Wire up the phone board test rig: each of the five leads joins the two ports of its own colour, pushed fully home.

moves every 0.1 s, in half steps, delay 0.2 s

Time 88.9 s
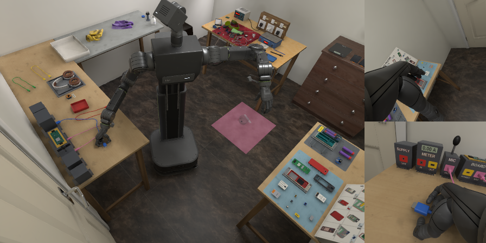C552 R387805435528586457416499446020t514517590i514562591m505537562r492534555l482533550e422746533 L620718450500600500479500598081t513510603i518411604m503410605r489410602l476412586e626695544

Rt500505500i500495500
hold
Ri500495500
Ri500496500
Rt499502500i500496500
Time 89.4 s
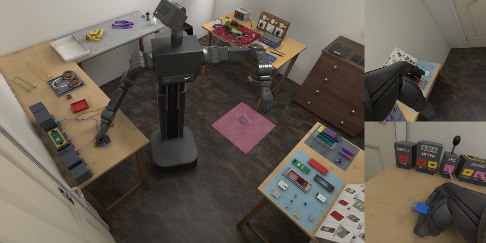C552 R387805435528586457416500446013t515521590i514557591m505537562r492534555l482533550e422746533 L620718450500600500479500598081t513510603i518411604m503410605r489410602l476412586e626695544

Rt500502500i501495500
Rt500503500
Rt500504500i501495500
Rt500505499i501494498l500500499
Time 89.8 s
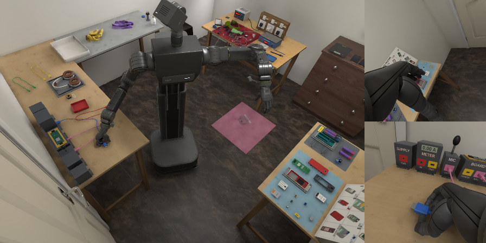C552 R387805435528586457416500446009t515523590i515553592m505537562r492534555l482533550e422746533 L620718450500600500479500598081t513510603i518411604m503410605r489410602l476412586e626695544

Rt501517492i503484490m501500498r500500498l500500498
Rt503527483i505476481m501500497
Rt504529481i506474479r500500497l501500498
Rm500500497l501500498
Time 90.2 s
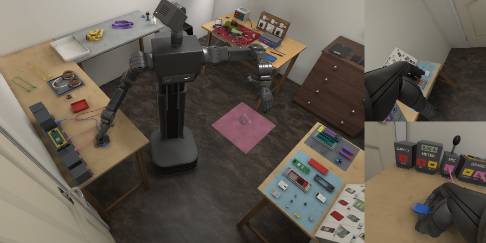C552 R387805435528586457416500446007t515525590i515552591m506537560r492534554l482533548e422746533 L620718450500600500479500598081t513510603i518411604m503410605r489410602l476412586e626695544

Rt504529480r500500498
Rm500500497r500500498l500500498
Ri507473478r500500498
hold
Rm500500498r500500498l500500498
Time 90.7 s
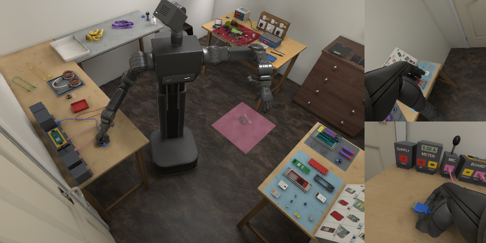C552 R387805435528586457416499446006t515526591i515552592m506537556r492534551l482533546e422746533 L620718450500600500479500598081t513510603i518411604m503410605r489410602l476412586e626695544

hold
R498502499
R498494499m500501498r500501499l500501499
R498484499
R498468499t503526481i506474479r500501499
R500458500t502522485i505477483m500501498r500501498l500501499
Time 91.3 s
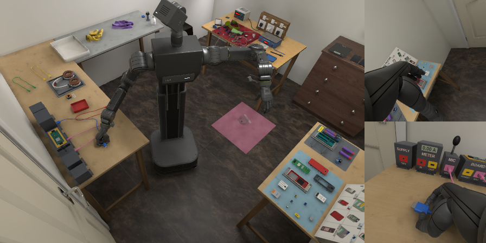C552 R387804435528586457416500446006t515526591i515553592m506537553r492534548l482534544e422745533 L620718450500600500479500598081t513510603i518411604m503410605r489410602l476412586e626695544

R500452500t501518489i504480487l500501498
R500452500t501513493i503484491
R500468500i503485492r499501499
Rm500500501
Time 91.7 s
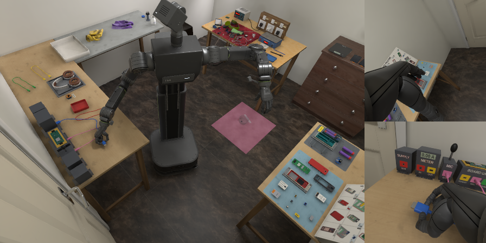C552 R387797435528586457416500446007t515526591i515552592m506538551r492535546l482535542e421744535 L620718450500600500479500598081t513510603i518411604m503410605r489410602l476412586e626695544

hold
hold
hold
hold
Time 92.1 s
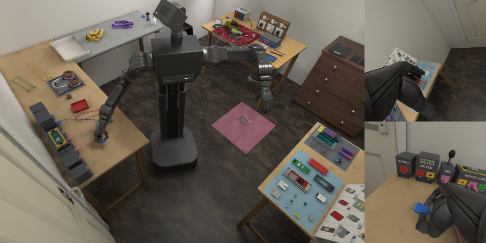C552 R387794435528586457416500446008t515525591i515552592m506539552r491536546l482535542e421743536 L620718450500600500479500598081t513510603i518411604m503410605r489410602l476412586e626695544

R488474509500502500500
R475450516500510500500
R459440531500526500500
R447448543502544501500
R440462552503556500500t502518491i504483490r500501501l500500501
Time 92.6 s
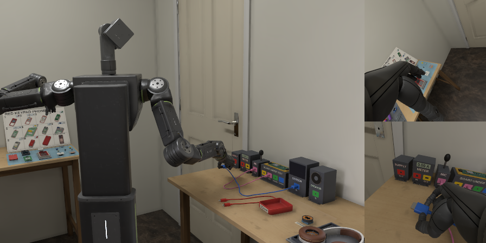C511 R557638673487586550597500525008t515525591i515552592m506539552r491536546l482535542e497594585 L323571715500600500498500400081t513510603i518411604m503410605r489410602l476412586e296547625

R548476432497560501500t502520488i504481487
R553490432496562500500t503523486i505479484e457532533
R554498434496564500500t504525484i506477482e475524530
R556506435496564500500t504527481i506475479e488524536
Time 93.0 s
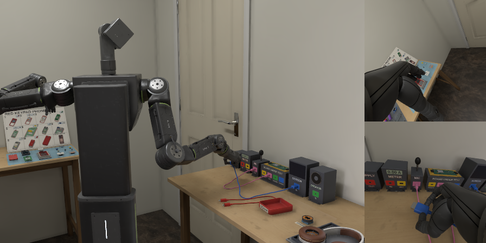C511 R565634663503587550600500494007t515525590i515552592m506539552r491537547l481535542e487600589 L323571715500600500498500400081t513510603i518411604m503410605r489410602l476412586e296547625

R557510436496564498500t504528480i507474478e493530545
R561514438496564500500m500499500e500534557
R567518440497564501500e512534567
R571524444497564501500e526528573
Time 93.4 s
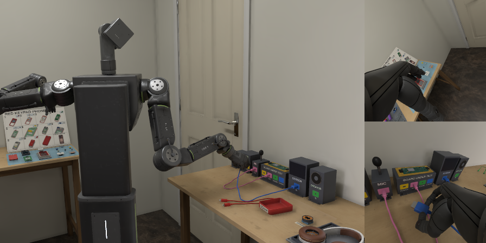C511 R576635651521588544590500456007t516526590i515552592m506538552r491537547l481535542e486604596 L323571715500600500498500400081t513510603i518411604m503410605r489410602l476412586e296547625

R577530447497564501500e540524577
R585536453497564501500e558518581
R595540460497562501500e574510588
R599544475497550501500e582500590
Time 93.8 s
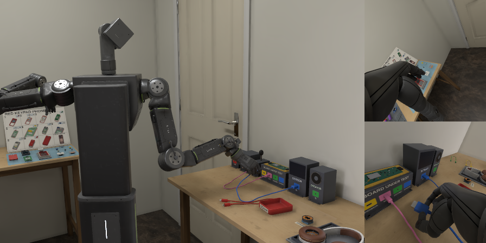C511 R590640641535588532566501425006t516526591i515552592m506538552r491537547l481535542e492609609 L323571715500600500498500400081t513510603i518411604m503410605r489410602l476412586e296547625

R594544490497534501500
R581536506497518501500
R562528513
R537516510
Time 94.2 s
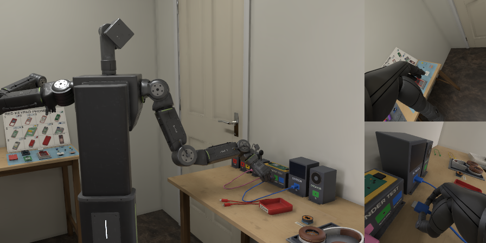C511 R607648638540589522547501412006t516526591i515552592m506538552r491537547l481535542e507607622 L323571716500600500498500400081t513510603i518411604m503410605r489410602l476412586e296547625

R517506506
Rt503526481i507474479
Rt502522485i506477483m500501499r500500499
Rt501518489i504481487r500501498l500501499
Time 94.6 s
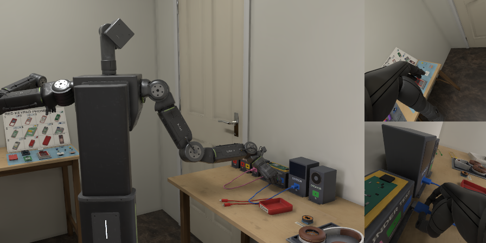C511 R611650639540589521546500411006t516526591i515552592m506538552r491537547l481535542e511605625 L323571716500600500498500400081t513510603i518411604m503410605r489410602l476412586e296547625

Rt500514493i503485491
Rt500513493r500500499
Rm500500501r500500501l501499501
hold
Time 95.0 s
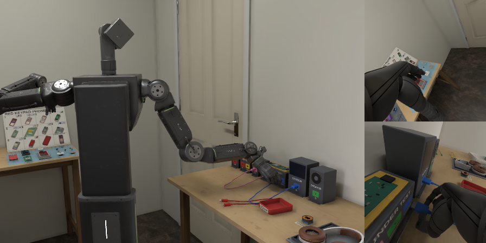C511 R612650639541589521546500411008t514525591i516552592m506539551r491537546l481536541e511605625 L323571716500600500498500400081t513510603i518411604m503410605r489410602l476412586e296547625

hold
hold
R502500501506502505500
R504500502511504509500
R504498502516506514500
